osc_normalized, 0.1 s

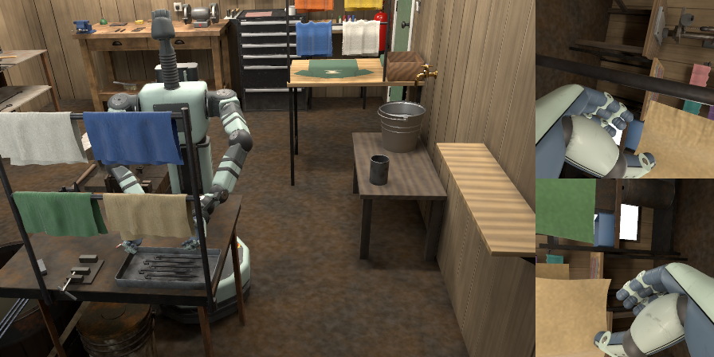R 768 -29 923, 81 38 45, 59 -56 -59, 40, tips 12 13 105, 17 66 105, 4 65 105, -11 66 102. L 784 133 938, 76 -38 52, -64 -30 71, 40, tips 13 -13 104, 17 -65 105, 4 -66 105, -11 -66 102. Base. Camera 1923 387 1724, -88 -1 -47, 2 100 -4

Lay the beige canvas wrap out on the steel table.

[0.024, -0.001, 0.007, 0.000, 0.000, 0.000, 0.00, 0.000, 0.000, 0.000, 0.000, 0.000, 0.000, 0.000, 0.000, 0.000, 0.000, 0.000, 0.000, 0.021, -0.004, 0.015, 0.000, 0.000, 0.000, 0.01, 0.000, 0.000, 0.000, 0.000, 0.000, 0.000, 0.000, 0.000, 0.000, 0.000, 0.000, 0.000, 0.000, 0.000, 0.000]
